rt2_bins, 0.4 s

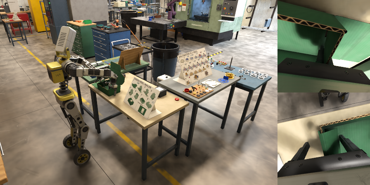R 452 -178 29, -20 -1 -98, -7 100 0, 101. L 483 67 26, 33 1 -94, -4 100 0, 3. Base. Camera -506 -1920 1120, 54 69 -48, 79 -61 0

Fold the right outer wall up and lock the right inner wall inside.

0 128 136 126 129 129 128 131 128 128 128 128 128 128 255 128 128 128
